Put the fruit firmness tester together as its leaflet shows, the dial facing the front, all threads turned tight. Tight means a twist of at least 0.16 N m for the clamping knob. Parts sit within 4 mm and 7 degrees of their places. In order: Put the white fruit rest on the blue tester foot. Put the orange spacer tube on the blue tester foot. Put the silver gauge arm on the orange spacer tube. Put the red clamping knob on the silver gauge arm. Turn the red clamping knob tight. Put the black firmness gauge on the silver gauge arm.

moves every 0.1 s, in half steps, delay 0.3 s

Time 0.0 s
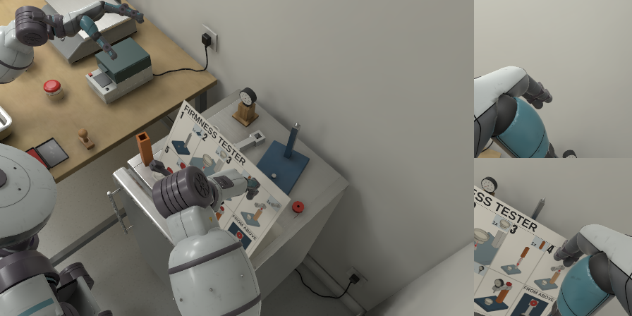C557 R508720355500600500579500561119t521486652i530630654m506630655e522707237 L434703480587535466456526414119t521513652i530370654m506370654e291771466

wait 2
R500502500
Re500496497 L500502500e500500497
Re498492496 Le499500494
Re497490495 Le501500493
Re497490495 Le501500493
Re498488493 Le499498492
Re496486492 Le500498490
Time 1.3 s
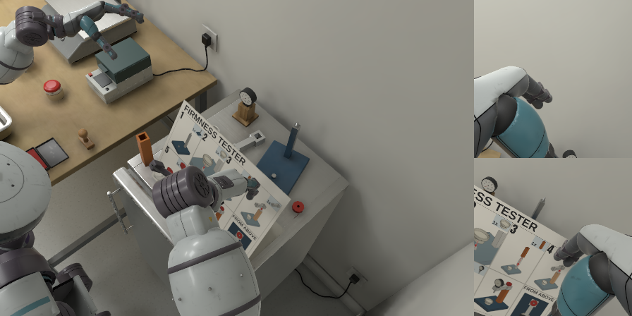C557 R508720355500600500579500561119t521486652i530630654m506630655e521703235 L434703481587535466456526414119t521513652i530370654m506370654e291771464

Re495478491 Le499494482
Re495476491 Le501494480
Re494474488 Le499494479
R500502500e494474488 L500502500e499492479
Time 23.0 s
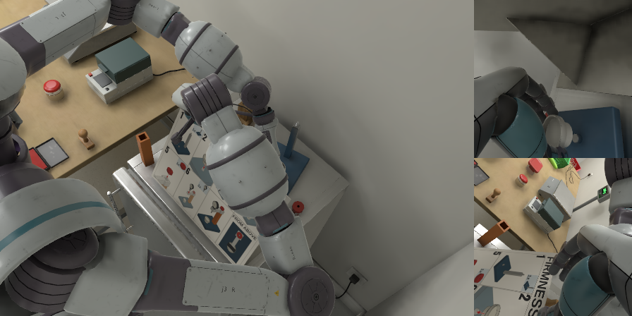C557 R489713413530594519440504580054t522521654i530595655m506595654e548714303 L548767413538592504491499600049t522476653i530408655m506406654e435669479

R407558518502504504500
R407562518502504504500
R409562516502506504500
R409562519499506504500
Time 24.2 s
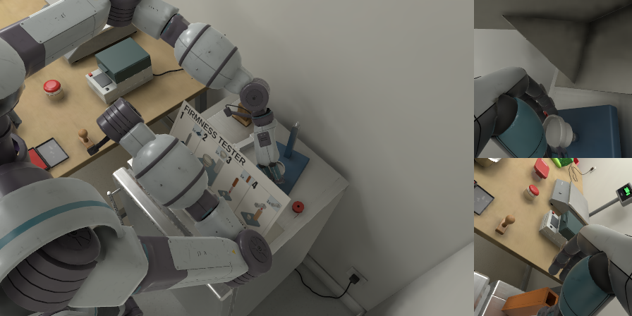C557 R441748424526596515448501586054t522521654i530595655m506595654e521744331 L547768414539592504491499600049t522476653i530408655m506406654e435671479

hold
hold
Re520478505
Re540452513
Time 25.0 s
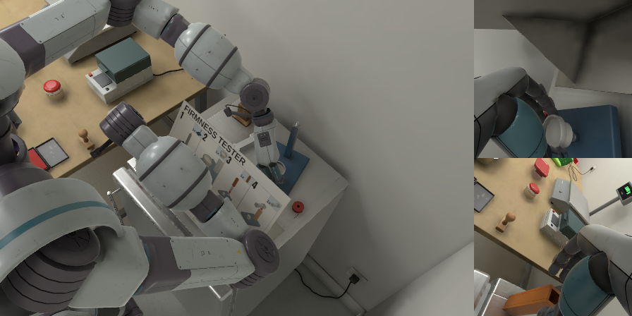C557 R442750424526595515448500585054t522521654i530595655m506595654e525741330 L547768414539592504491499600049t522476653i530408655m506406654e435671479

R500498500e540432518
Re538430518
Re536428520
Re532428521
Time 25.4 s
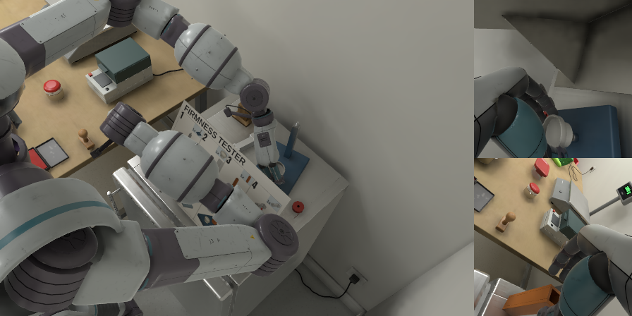C557 R442750424526595515448500586054t522521654i530595655m506595654e534727334 L547768414539592504491499600049t522476653i530408655m506406654e435671479

Re529426521
Re526426522
Re522426523
Re519426523
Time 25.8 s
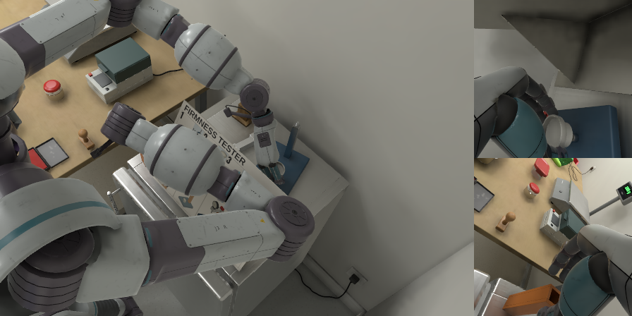C557 R442750424526595515448500586054t522521654i530595655m506595654e541713338 L547768414539592504491499600049t522476653i530408655m506406654e435671479

Re517422523
Re514422524
Re510422525
Re507422525
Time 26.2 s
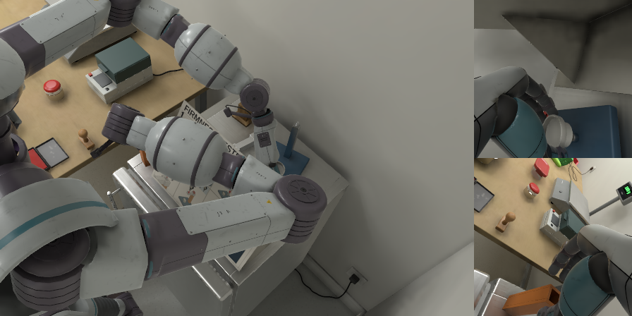C557 R442750424526595515448500585054t522521654i530595655m506595654e546698343 L547768414539592504491499600049t522476653i530408655m506406654e435671479

Re503422527
Re501444520
hold
hold
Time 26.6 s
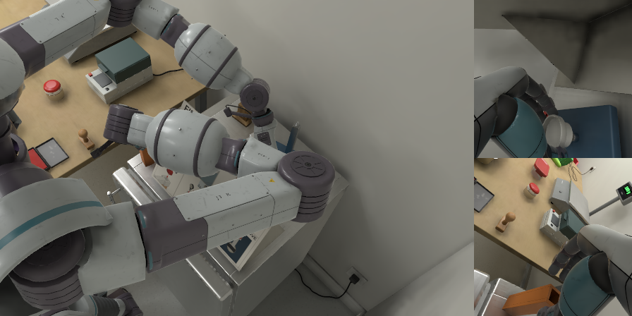C557 R442750424526595515448500586054t522521654i530595655m506595654e547682348 L547768414539592504491499600049t522476653i530408655m506406654e435671479

hold
Lt502484497i498511498m501507498
hold
L500502500
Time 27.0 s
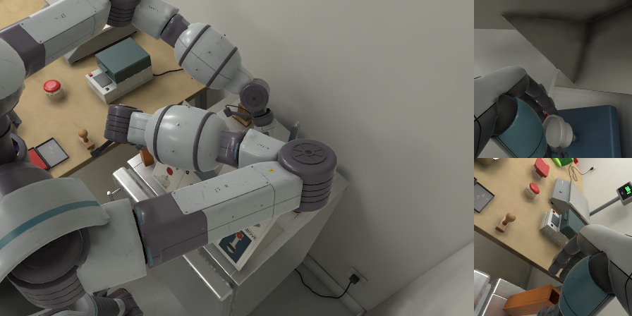C557 R442750424525596515448500585054t522521654i530595655m506595654e547675351 L547768414539592504491499600049t522476653i530408655m506406654e435671479

L500510503
L500516503500500497500
L500520503
L500520500500500497500
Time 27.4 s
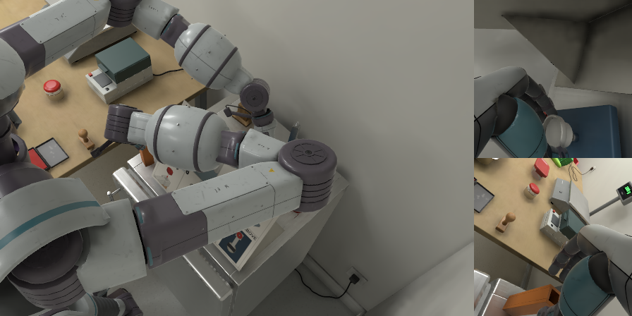C557 R442750424525596515448500585054t522521654i530595655m506595654e547675351 L547768414539592504491499600049t523476653i529408654m506406654e435671479

L500522500
L500522500e501516499
L500520500e503512497
L500518500e501510499
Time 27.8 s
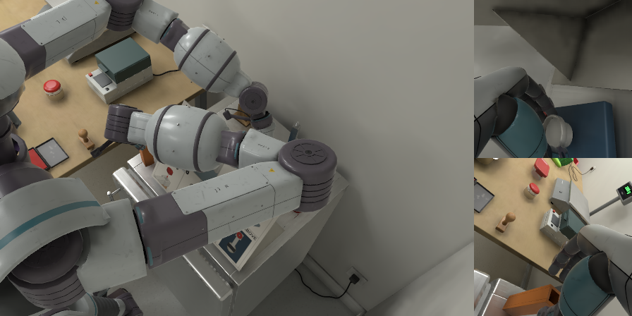C557 R442750424525596515448500585054t522521654i530595655m506595654e547675351 L547772414540591504491500600049t523476653i529408654m506406654e434674479

L500508500499500499500e500506497
Lt500484497e500504500
R500500500
hold
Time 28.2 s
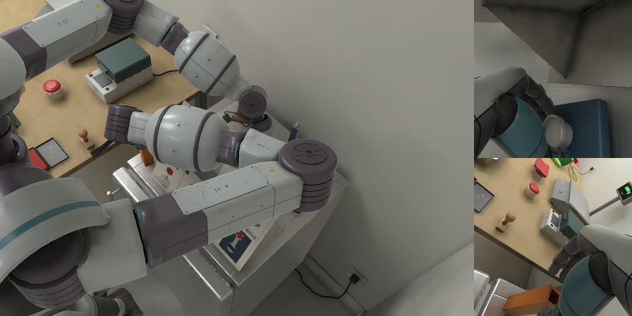C557 R442750424525596515448500585054t522521654i530595655m506595654e547675351 L548776414541591504491500600049t522476653i529408654m506406654e435677478

R503504503t500502500i500498500m500498501 Lt501490499i500506500m500504500
R507516507500498503500t500505499m500499500 L501502501t501498500i500501500m500501500
R512528508t500501500i500499500 Lt501500500i500499500m500499500
R514536508t500501500m500499500e502516489 L501502501t501500500
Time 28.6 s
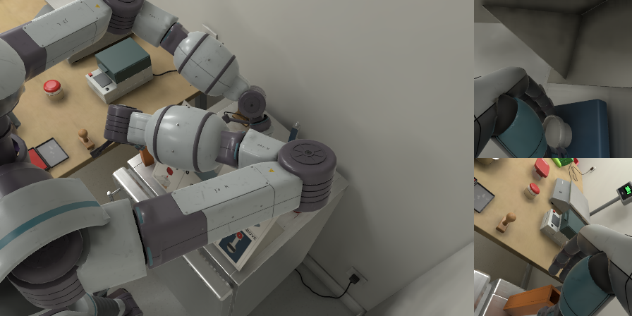C557 R442750424525596515448500585054t522521654i530595655m506595654e547675351 L547776414541591504491500600049t521477653i529408654m506406654e435677478

R512538508t500499500 Lt500501500i500499500m500499500
R510534509 Lt500501500i500499500m500499500
R507530507t500502500i500497500m500498500 L500500500t500504500i500496500m500496500
R507528504t500506500i500493500m500495500 Lt500508500i500491500m500492500
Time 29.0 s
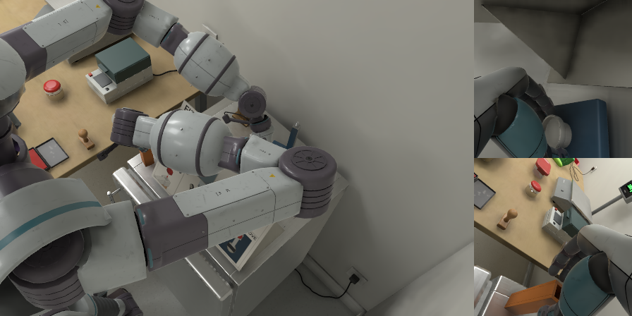C557 R444756426524596515447500585050t522523653i530594655m506593654e548678349 L547776414541591504491500600052t522478653i529406655m506405654e434677478

R506524503t500509500i500490500m500492500 Lt500508500i501492500
Rt500511500i500489500m500490500 Lm500496500
Rt500510500m500489500
Rt500504500i500494500m500495500
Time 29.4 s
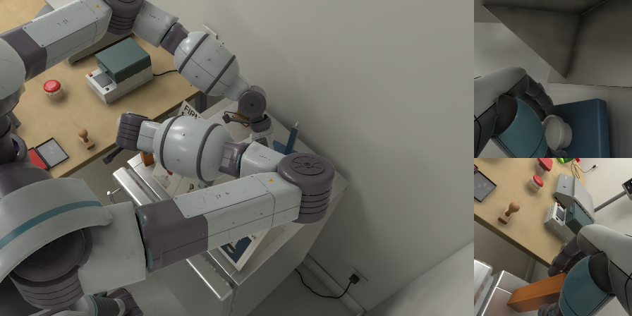C557 R446762427524596515447500585042t522526653i530589655m506590654e548682348 L547776414541591504491500600064t522484653i529400655m506399654e435677478

R500500500t500502499i500497499m500500499
Rt501510497i500493498m500498498
Rt501518495i500488496m500495498
Rt502521494i500486496m500494498
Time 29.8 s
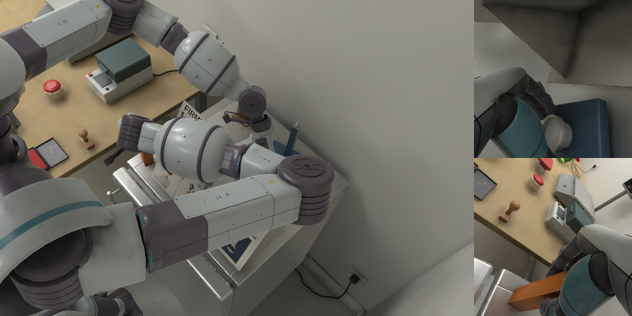C557 R446763427524596515447500585029t522532654i530581655m506581655e548683347 L547776414541591504491500600070t522487653i530397655m506397654e435677478

Rt502521494i500485496m500493498
R500492500 L497494500
R500476500 L492482500
R500450500e505456507 L484464499
R503422500e507430504 L477448501
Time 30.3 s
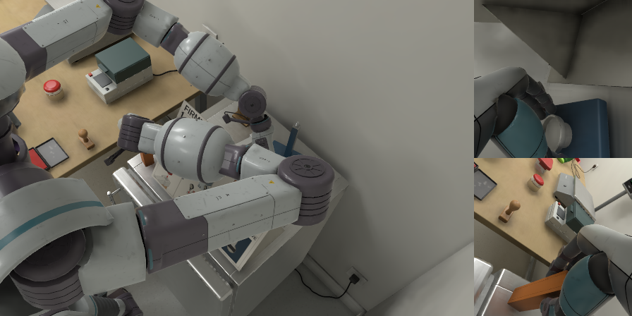C557 R446763427524596515447500585027t522534653i530580655m506581654e548683347 L547776414541591504491500600070t522487653i530397655m506397654e435677478

R504402498e508414500 L471436511500496500500t499495500i500503500m500503500
R506390500e508408494 L466432534499488499500t500497500i500501500m500501500
R508388500499498499500e508406491 L464436554497480500500t500491500i500505500m500502500
R510388501e505404486 L462442571496474499500t500498500i500502500m500502500
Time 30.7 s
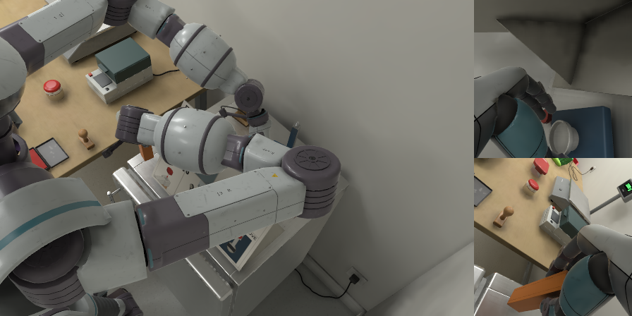C557 R447751428524596516447499585027t522534653i530580655m506581654e549675348 L544768414541591504490500600070t522487653i530397655m506397654e432672481

R510388501e503404481 L461450578496472499500t500497500i500502500
R511386502e500402476 L458456584496470499500t500491499i500507499m500505499
R513386501499498501500e500408467 L457466585496470499500t500501500i500501500m500502500
R520388502e501414457 L457470588496470496500
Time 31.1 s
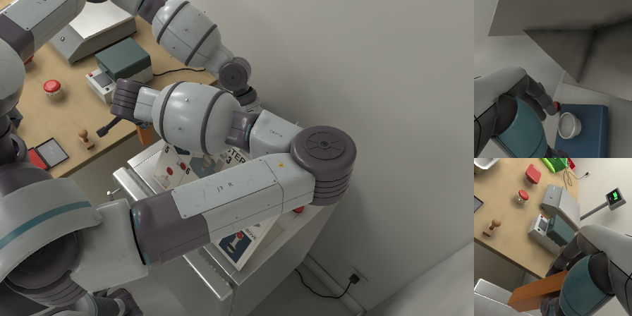C557 R448729427524596516446500584027t522534653i530580655m506581654e550657345 L537755426541591509475502597061t522481653i530401655m506400654e421659487

R533390503500496500500e502422445 L456474590496468496500
R548398504500494500500e506436432 L457478591496468499500
R564406504500492500500e510454422 L460480588496468499500
R581422507499492501500e515476416 L461484584496470499500
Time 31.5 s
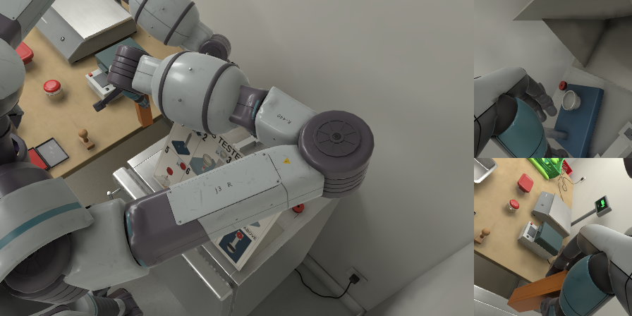C557 R451706427524596516445500584027t522534653i530580655m506581654e551638339 L528747444541590514455506589058t522481653i530403655m506402654e405649493

R594436507500490500500e515494416 L466484572497474497500
R605454507500490500500e516512417 L475488553499480499500
R611470507500488500500e517526426 L486494533500488500500
R615484508500488500500e516536436 L494498516
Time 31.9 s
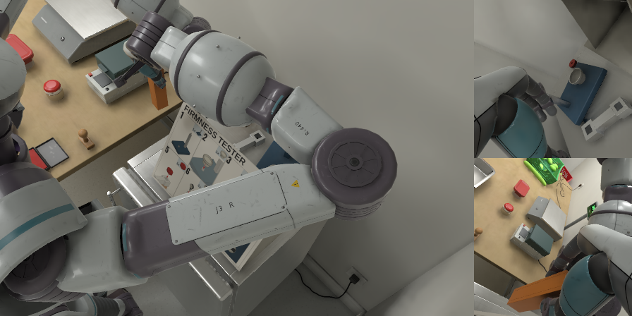C557 R465688429523596517440500580027t522534653i530580655m506581654e553628323 L519743462538590520437510577059t522482653i530402655m506402654e391641495

R616496509499488499500e513540447
R615498511499488499500e511538456
R612502508499486499500e510536463
R611506507500486500500e509538470
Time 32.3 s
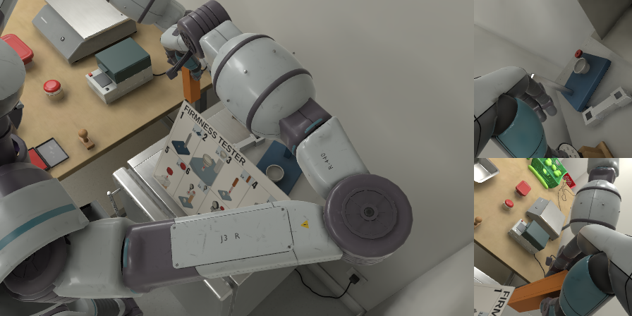C557 R488683430521596520434499575027t522534653i530580655m506581654e556633308 L516742468537590522431511572060t522482653i530402655m506402654e386637495

R612506508501488499500e506534476
R612510508499488499500e504532484
R612518508499488499500e504532493
R611522510499488499500e504532498
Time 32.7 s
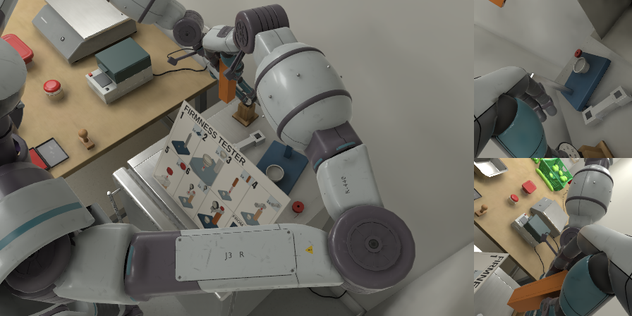C557 R511684431519596521426499568027t522534653i530580655m506581654e558642299 L516742468537590522431510572060t522482653i530402655m506402654e386637495

R609530508500488497500e504532504
R606536508501488499500e503532508
R602542507501488499500e502530513
R599548507499490499500e501530520
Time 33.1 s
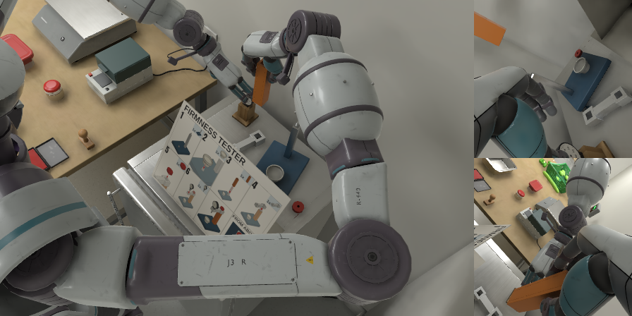C557 R534688433517596523421499561027t522534653i530580655m506581654e559649297 L516742468537590522431510572060t522482653i530402655m506402654e386637495

R589546506499490499500e501528523
R568544506499492499500e501524520
R544540505e500520511
R520532502e500514506
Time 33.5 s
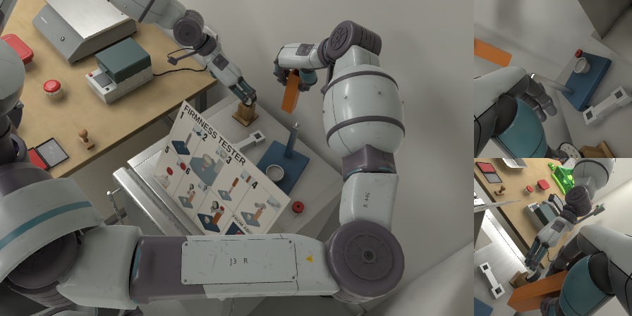C557 R555697434515596524416499554027t522534653i530580655m506581654e559656300 L516742468537590523431510572060t522482653i530402655m506402654e386636495

R504522498500500497500e500508500 L499498499
R499510499e500502497
R499502499
hold
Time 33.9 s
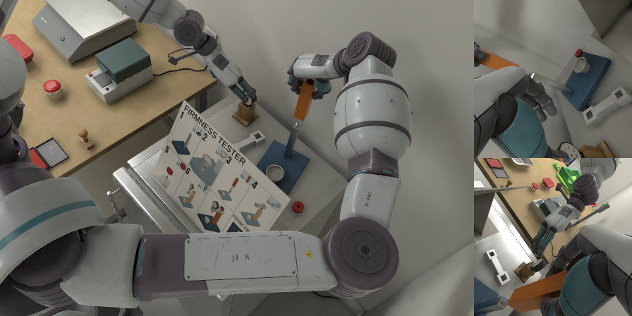C557 R563705435514596524414499551027t522534653i530580655m506581654e560660303 L517742468537590522431510572060t522482653i530402655m506402654e386636495

hold
R499514499501502501500
R498528496502502504500
R500538494502502504500
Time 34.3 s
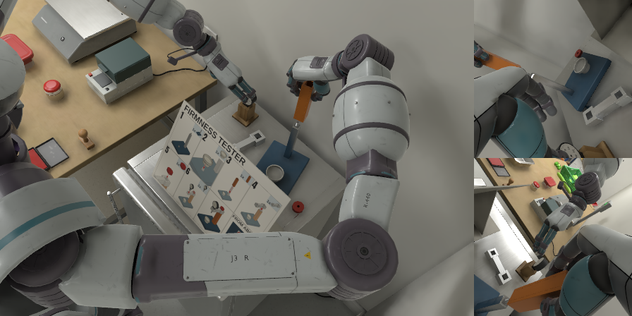C557 R563706435515596525414500551027t522534653i530580655m506581654e560661302 L516742468537590522431510572060t522482653i530402655m506402654e386636495

R500536497500502503500
R499532499
R497530500e500508497
R499526499e500506497
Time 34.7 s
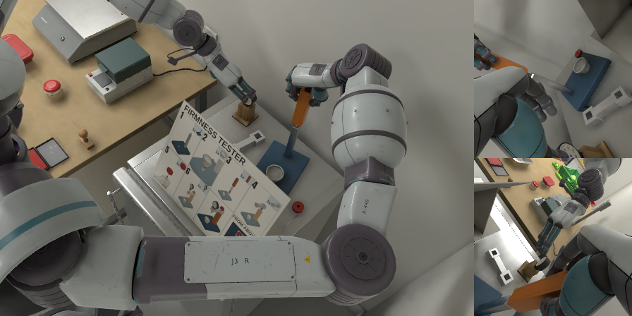C557 R563711434513596525415498552027t522534653i530580655m506581654e560664301 L516742468537590522431510572060t522482653i530402655m506402654e386637495

R500528500e500508497
R500542500e499518499
R500558500e499526499
R500574500e499532499
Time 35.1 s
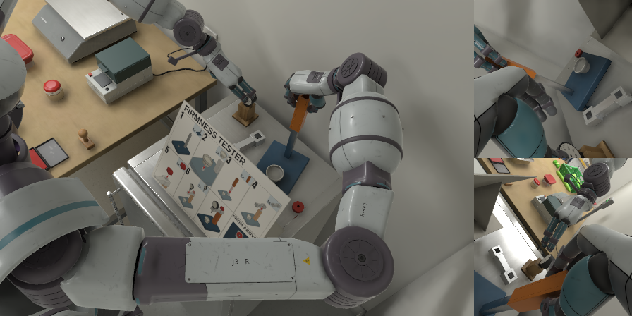C557 R562718434513596525415498553027t522534653i530580655m506581654e560666301 L516742468537590522431510572060t522482653i530402655m506402654e386636495

R500584500e497536500
R499592499e496540502
R500588500e494540503
R499584499e493538505
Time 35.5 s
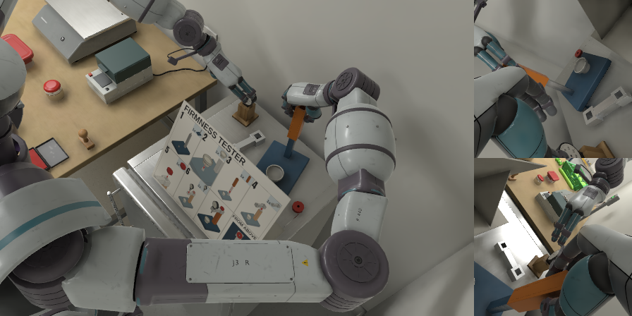C557 R562731434513596525415498553027t522534653i530580655m506581654e559671301 L516742468537590522431510572060t522482653i530402655m506402654e386636495

R497574500i499485495e494534503
R500554500e496524502
R500540500e497518503
R500526500e499512501
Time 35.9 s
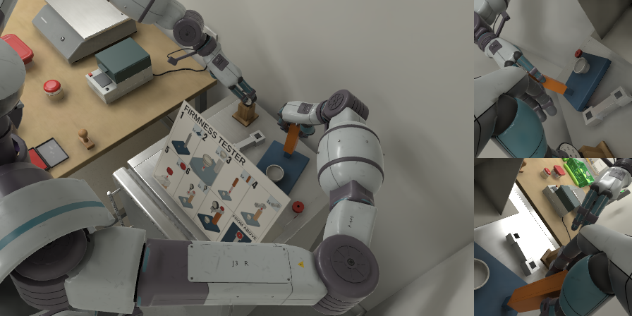C557 R562749434513596525415498552027t522534653i530580655m506581654e558679302 L516742468537590522431510572060t522482653i530402655m506402654e386636495

R500520500e499508501
R500514500
hold
hold
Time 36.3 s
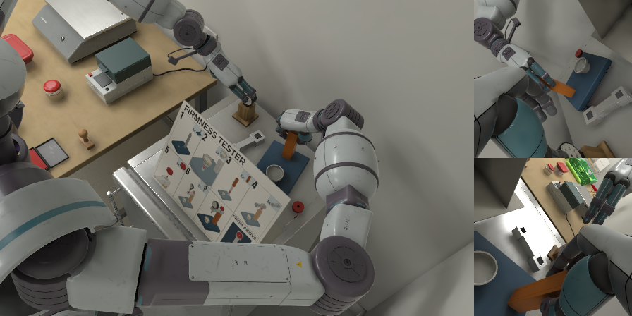C557 R562757434513596525415498553027t522534653i530580655m506581654e558683303 L516742468537590522431510572060t522482653i530402655m506402654e386636495

Rt502515496i499489496m501495498 L498514496500502503500t500499500i500502500m500502500
R500504500t501505499i500496499m500498499 L495528487499506507500t500495500i500505500m500505500
Rt500499500i501500500m500501500 L492548476499510510500
R501502501i500501500 L493560466499514513500t500496500i500505500m500505500e528536502
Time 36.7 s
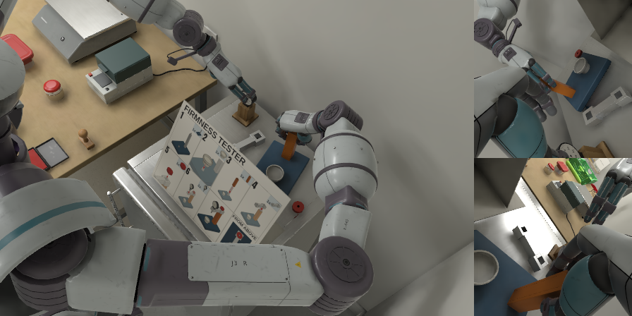C557 R562757434513596525415498553027t522534653i530580655m506581654e558684303 L516742468537590522431510572059t522482653i530402655m506402654e386636495

Ri500501500m500501500 L501568452499516516500t500496500i500504500m500504500
Rt500500499i500501500m500501500 L513566439498514517500t500498500i500502500m500501500
Rt500498500i500503500m500503500 L527556430498512514500t500491499i500506499m500502499
R500498497t500494500i500509500m500507500 L538544426499510510500t500499500i501500500m500501500e587510477
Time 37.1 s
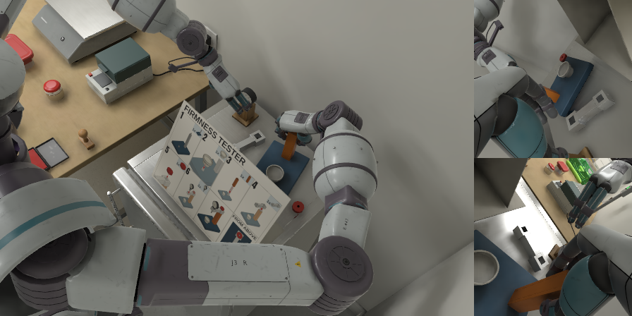C557 R562757434513596525415498553030t521531653i530581655m506582654e558684303 L514753462531593519437506577049t522477653i529408655m506408654e390643496

R491486489t500491500i500510500m500509500 L539542440500506506500t500496500i500503500m500502500e578512477
R482472478t500494500i500507500 L532546462500504503500t500503501i500498501m500500501e559524483
R473462464499502501500t500498500 L518546484e534536493
R467458453497506503500t500501500i500499500m500500501 L510532501i500498500e515528498
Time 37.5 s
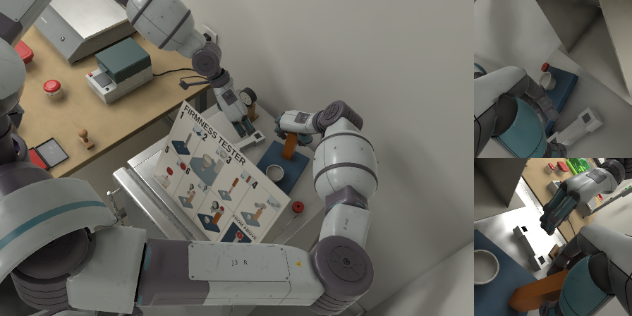C557 R562757434513596525415498553040t521528653i530588655m506587654e558684303 L520764448524596516443501582041t522472653i530412654m506410654e405648493

R472472436495518509500i500499500m500499500 L504514504
R480500422491528516500
R497520421488532519500
R511522432488532519500e492492441
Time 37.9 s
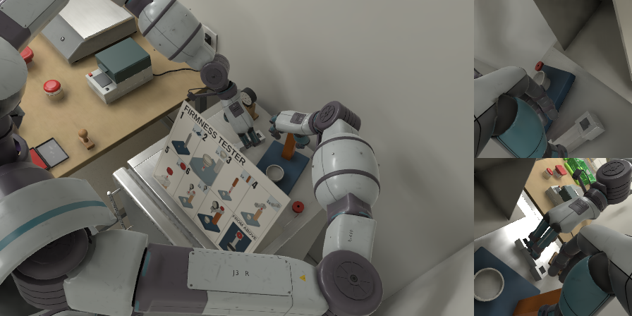C557 R557749426513596523417498555047t521524653i530592655m506592655e558680295 L524772446523596516444500583044t522474654i530410655m506410655e414653490

R520526443487534518500
R525526449487534518500 L500502503
R528528455487534518500
R535526456487534518500
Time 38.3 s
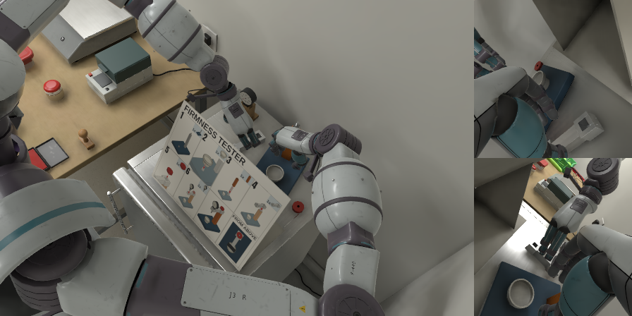C557 R556753410505599513432494573046t521524653i530591655m506591654e557678280 L524772445524596516444500583044t522474654i530410655m506410655e414654490

R539526460487534518500
R542528460487534518500e495498479
R541528462487534518500e496496483
R541526464488532516500e495498482
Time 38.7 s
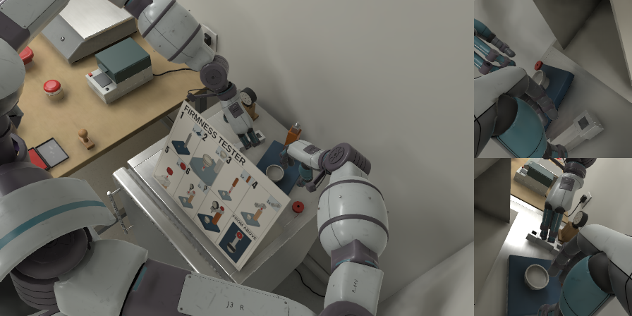C557 R562758400495600504453494588046t521524653i530591655m506591654e555678272 L524772446524596516444500583044t522474654i530410655m506410655e414654490

R534536466489530515500e495506485
R524544471491526513500e497510489
R511546483
R498540493499506501500
